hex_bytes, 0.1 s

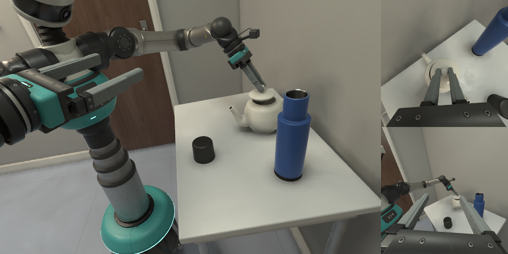R -139 97 346, 50 7 87, 83 24 -50, 80. L 186 337 704, 49 83 -29, -49 -1 -87, 18. Camera 512, -9 55 83, 99 16 0

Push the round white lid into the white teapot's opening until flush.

8008008008008008000007ED7C7841800800800FFF
